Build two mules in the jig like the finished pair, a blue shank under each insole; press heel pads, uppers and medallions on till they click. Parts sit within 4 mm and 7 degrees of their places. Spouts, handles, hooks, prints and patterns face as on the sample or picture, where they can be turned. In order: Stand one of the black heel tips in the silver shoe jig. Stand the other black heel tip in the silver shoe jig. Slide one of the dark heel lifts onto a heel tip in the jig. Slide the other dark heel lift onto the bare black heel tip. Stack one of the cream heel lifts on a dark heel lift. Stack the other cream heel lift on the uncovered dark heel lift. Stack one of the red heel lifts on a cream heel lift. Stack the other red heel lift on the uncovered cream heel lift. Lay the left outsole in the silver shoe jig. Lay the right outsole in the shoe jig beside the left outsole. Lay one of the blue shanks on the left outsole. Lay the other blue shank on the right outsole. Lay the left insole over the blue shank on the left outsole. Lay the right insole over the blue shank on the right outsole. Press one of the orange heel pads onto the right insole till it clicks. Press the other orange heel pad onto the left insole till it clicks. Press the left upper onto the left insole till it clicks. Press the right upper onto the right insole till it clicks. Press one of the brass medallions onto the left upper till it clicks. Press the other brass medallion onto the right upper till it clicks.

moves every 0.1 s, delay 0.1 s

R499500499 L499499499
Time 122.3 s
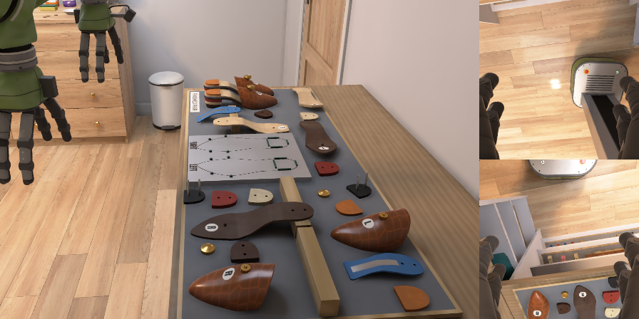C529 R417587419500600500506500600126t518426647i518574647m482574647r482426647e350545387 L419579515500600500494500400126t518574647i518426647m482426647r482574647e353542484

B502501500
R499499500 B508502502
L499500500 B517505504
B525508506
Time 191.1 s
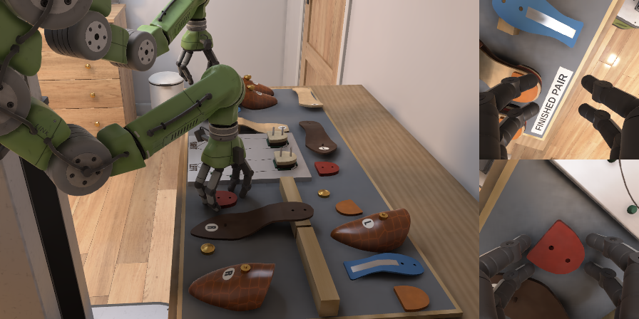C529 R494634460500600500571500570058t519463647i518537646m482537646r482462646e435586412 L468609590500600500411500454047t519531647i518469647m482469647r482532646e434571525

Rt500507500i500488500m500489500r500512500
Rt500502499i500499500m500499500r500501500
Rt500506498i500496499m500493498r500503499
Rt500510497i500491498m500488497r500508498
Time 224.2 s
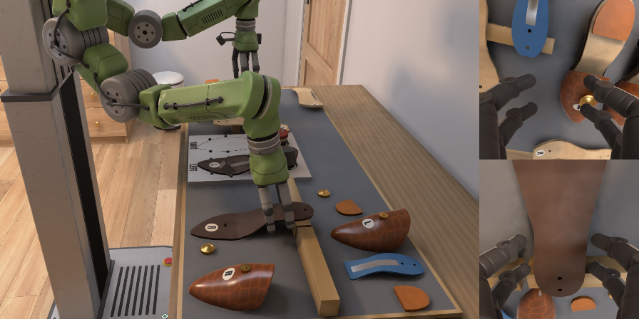C529 R521629438519598502491500600068t519458647i518542647m482542647r482458646e443581475 L505609591500600500471500596051t519534647i518467647m482467647r482534647e432571583

Rt500512500i500488500m500488500r500512500
Rt500502500i500498500m500499500r500502500
Rt500504498i500491498m500491498r500510498
Rt500510497i500483496m500483496r500518496
Rt500514496i500478495m500478495r500523495
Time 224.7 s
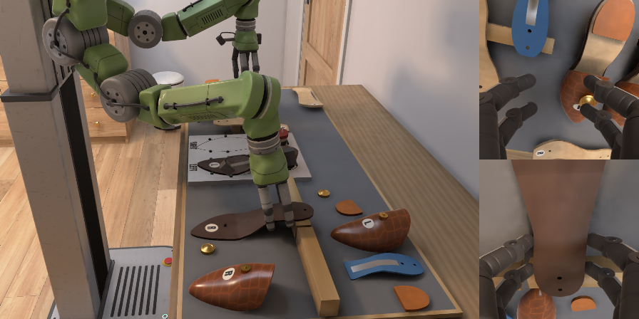C529 R521629438519598502491500600054t519466647i518536647m482536647r482463647e443581475 L505609591500600500471500596051t519534647i518467647m482467647r482534647e432571583

Rr500522495
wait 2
R499494501
R501487503
R510475509
R519466518
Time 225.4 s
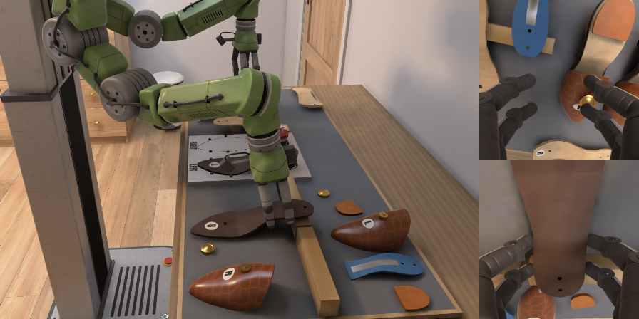C529 R521627438520598502491500600053t519467646i518536646m482535646r482464646e444581475 L505609591500600500471500596051t519534647i518467647m482467647r482534647e432571583

R528467531
R531476543
R526487553
R517495560
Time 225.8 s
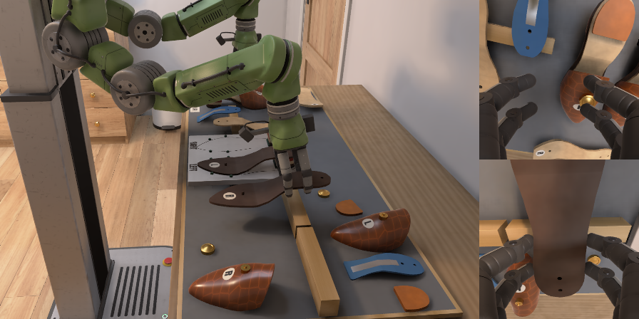C529 R531615450519598502491500600053t519467646i518536646m482535646r482464646e451577476 L505609591500600500471500596051t519534647i518467647m482467647r482534647e432571583

R506499563
R497499563
R490499563501500500500
R487499562e489501513
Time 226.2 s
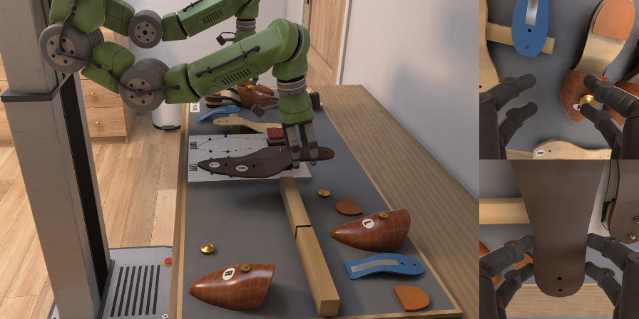C529 R535614476519598501491501600053t519467646i518536646m482535646r482464646e451578482 L505609591500600500471500596051t519534647i518467647m482467647r482534647e432571583

R483500561e488500512
R480500560
R476500559
R473501556
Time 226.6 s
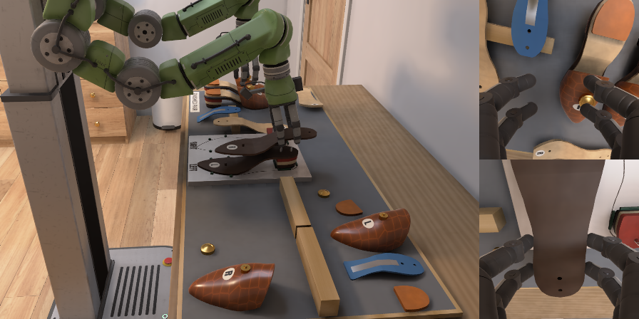C529 R529614501519598501491501600053t519467646i518536646m482535646r482464646e445579487 L505609591500600500471500596051t519534647i518467647m482467647r482534647e432570583

R473507550
R476513541
R483514527
R490511514
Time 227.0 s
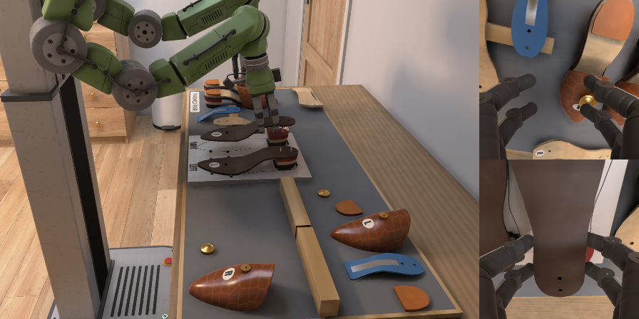C529 R519616520520598501491501600053t519467646i518536646m482535646r482464646e441581489 L505609591500600500471500596051t519534647i518467647m482467647r482534647e432570583

R496505505
hold
hold
hold
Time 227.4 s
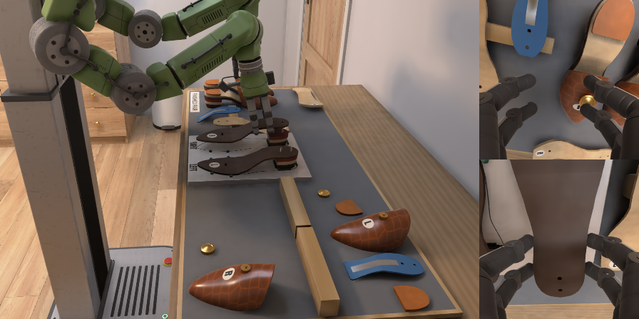C529 R516619526519598502491500600053t519467646i518536646m482535646r482464646e440583490 L505609591500600500471500596051t519534647i518467647m482467647r482534647e432570583

hold
hold
R499500499
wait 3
R500501499
R500504499
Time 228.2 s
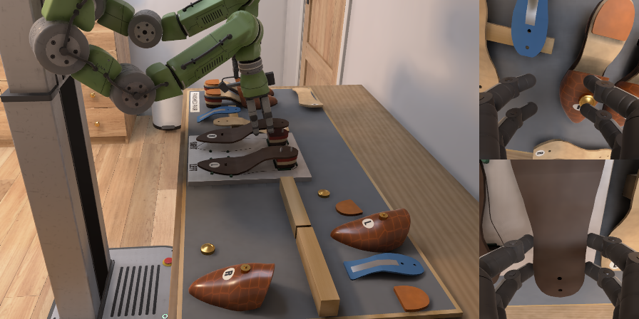C529 R516620526519598502491500600053t519467646i518536646m482535646r482464646e440583489 L505609591500600500471500596051t519534647i518467647m482467647r482534647e432570583

R500505499500501500500
R500504500
R499503500
R499503500
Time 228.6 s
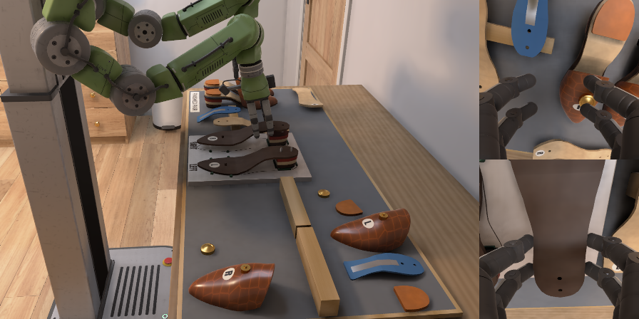C529 R516622526519598502492500600053t519467646i518536646m482535646r482464646e440584489 L505609591500600500471500596051t519534647i518467647m482467647r482534647e432570583

R499502499
hold
hold
hold
R499503500
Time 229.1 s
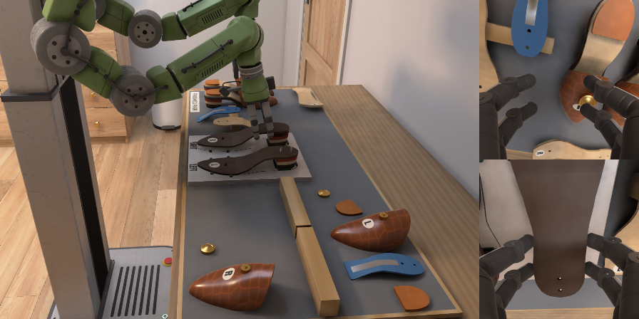C529 R516623526519598502492500600053t519467646i518536646m482535646r482464646e439584489 L505609591500600500471500596051t519534647i518467647m482467647r482534647e432570583

R499507500t500509498i500484497m500484497r500516497
R499507500t500503499i500495499m500495499r500506499
R499504500t500499500i500501500m500501500r500499500
R499502500t500499500m500501500r500499500
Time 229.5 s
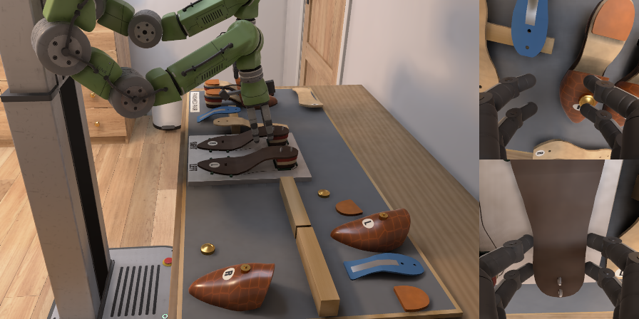C529 R516625526519598502492500600053t519466646i518536646m482535646r482464646e439585489 L505609591500600500471500596051t519534647i518467647m482467647r482534647e432570583

Rt500498500i500502500m500502500r500498500
Rt500498500i500502500m500502500r500498500
Rt500494500i500506500m500506500r500495500
Ri500505500m500504500
Ri500503500r500498500
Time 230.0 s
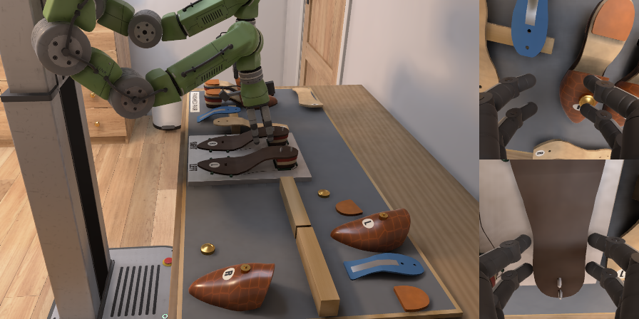C529 R516626526519598502492500600063t519461646i518541646m482540647r482459646e439585489 L505609591500600500471500596051t519534647i518467647m482467647r482534647e432570583

R499497499
R499493499
R500486498t500504500i500496500m500496500r500504500
R502477493t500505500i500495500m500495500r500505500
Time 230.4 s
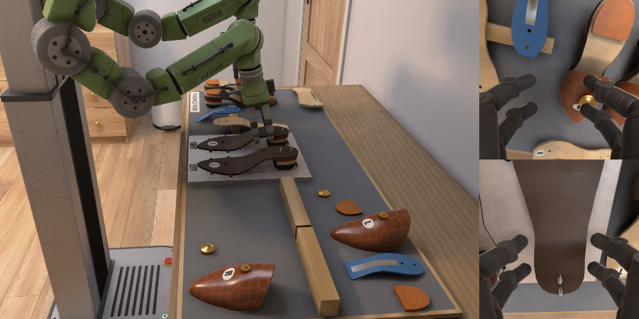C529 R516624526519598502492500600067t519459646i518542646m482542646r482458646e439585489 L505609591500600500471500596051t519534647i518467647m482467647r482534647e432570583

R505474484t500505500i500495500m500495500r500505500
R511482469t500505500i500495500m500495500r500505500
R516491456500500501500t500505500i500495500m500495500r500505500
R520497446i500495500r500505500e508494493
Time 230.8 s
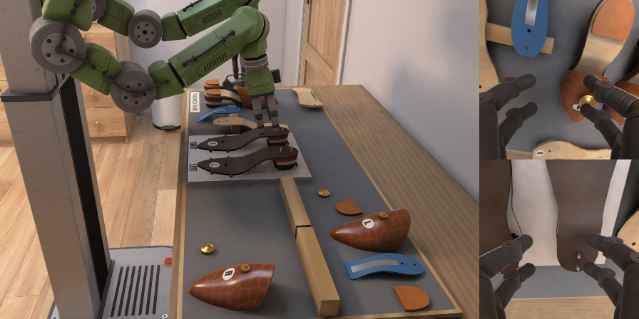C529 R519616519519598502491500600057t519464646i518537646m482537647r482463646e441582489 L505609591500600500471500596051t519534647i518467647m482467647r482534647e432570583

R522499442i500496500m500496500e510494492
R522500440499500500500i500499500m500499500r500501500e513493492 Le500500500
R522500440499500501500i500499500
R522499440r500501500
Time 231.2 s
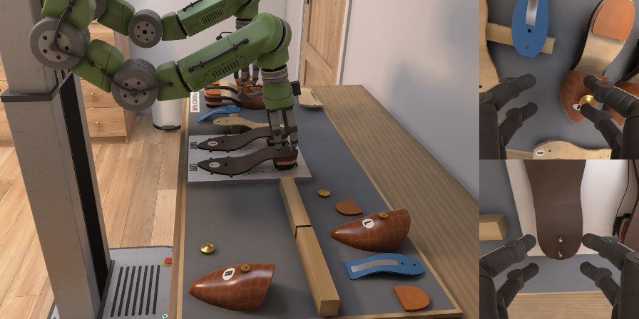C529 R529615493518598503491499600049t519468646i518533646m482532647r482467647e445579486 L505609591500600500471500596051t519534647i518467647m482467647r482534647e432570583

R522499441
R522499441499500500500
R522500441
R522499440499500500500
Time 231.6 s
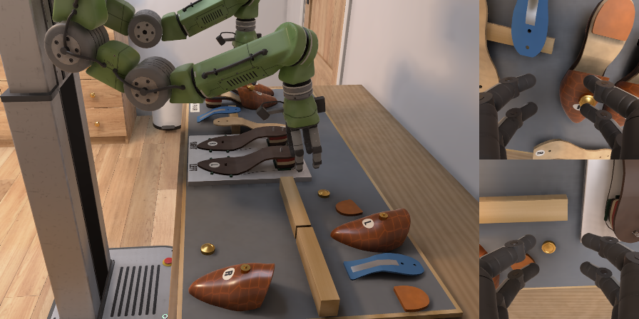C529 R539615468516599503491499600048t519468646i518533646m482533647r482468647e454576480 L505609591500600500471500596051t519534647i518467647m482467647r482534647e432570583

R522499441
R523499441499500501500
R523499441
R522499441
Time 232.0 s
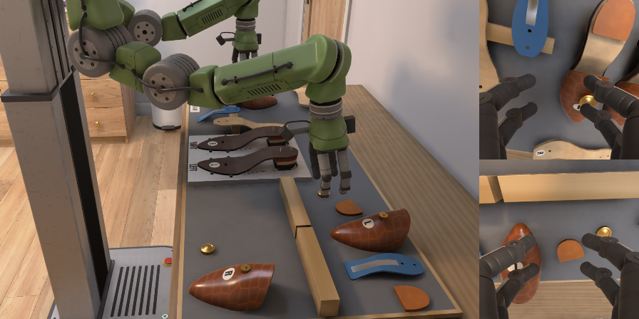C529 R549615444515599503491498600048t519468646i518533646m482533647r482468647e467572470 L505609591500600500471500596051t519534647i518467647m482467647r482534647e432570583

R522499441
R522499442498500500500
R521500445
R518506454
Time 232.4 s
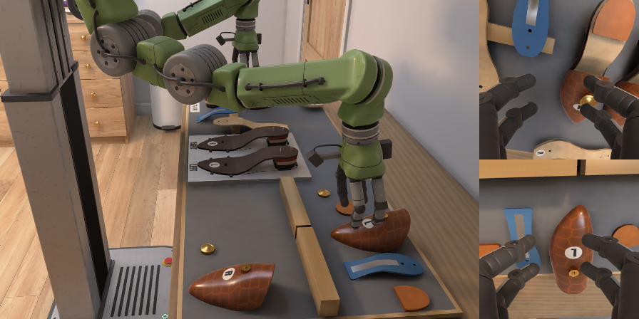C529 R558616419513599502490499600048t519468646i518533646m482533647r482468647e481563456 L505609591500600500471500596051t519534647i518467647m482467647r482534647e432570583

R514514466
R508523481
R504525493
R501520500
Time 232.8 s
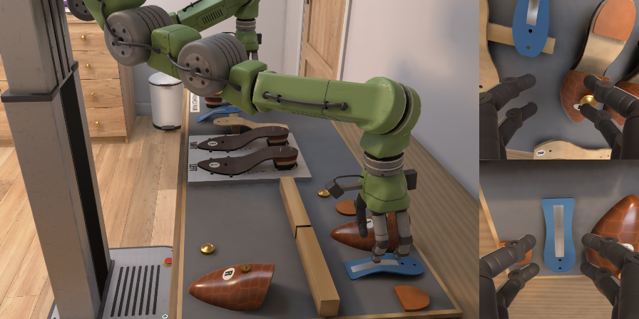C529 R563623406513599502490499600048t519468646i518533646m482533647r482468647e489555446 L505609591500600500471500596051t519534647i518467647m482467647r482534647e432570583

R500511502
R499504502500500500500
hold
hold
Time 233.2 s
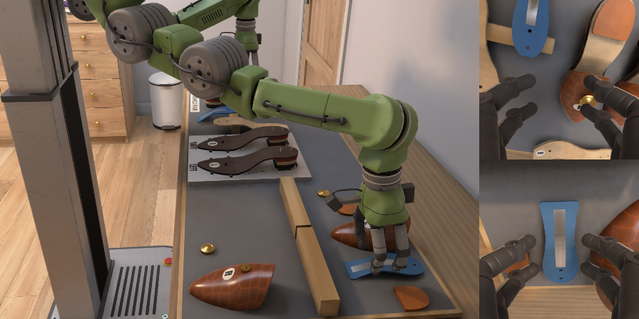C529 R564627406514599502491499600048t519468646i518533646m482533647r482468647e490557446 L505609591500600500471500596051t519534647i518467647m482467647r482534647e432570583

hold
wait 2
R499498502
hold
R499498502
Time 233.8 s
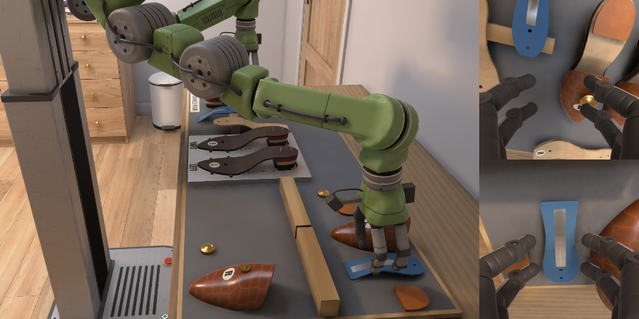C529 R564627406514599502491499600048t519468646i518533646m482533647r482468647e490556446 L505609591500600500471500596051t519534647i518467647m482467647r482534647e432570583

hold
hold
R499505502
R500511502
R500511502
